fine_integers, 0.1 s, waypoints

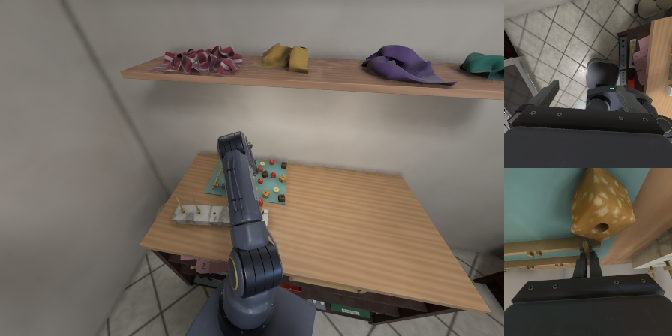R 430 -575 833, 68 20 -71, -28 96 0, 5. L 371 245 1285, 0 0 -100, 0 -100 0, 110. Base. Head -64 43. Camera 8 -76 1576, 32 -65 -69, -90 -44 0
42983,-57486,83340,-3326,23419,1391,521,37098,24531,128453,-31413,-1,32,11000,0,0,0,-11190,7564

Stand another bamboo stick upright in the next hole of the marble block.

42851,-57083,85333,-3527,23413,1351,0,37099,24543,128450,-31421,-1,17,11000,1,7,-3,-11134,7558
